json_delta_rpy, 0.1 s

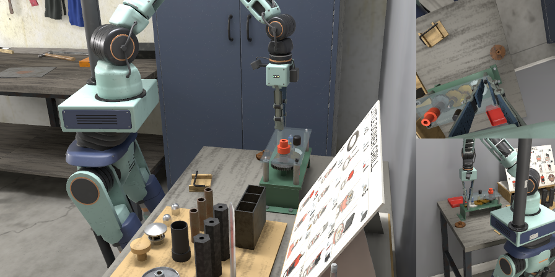R 493 64 159, 1 0 -100, 24 97 0, 18. Base. Camera 490 -1288 672, -15 91 -38, 99 14 -5

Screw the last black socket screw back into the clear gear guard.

{"arm": {"rotation": {"roll": 0.0, "pitch": -0.1, "yaw": 9.3}}}
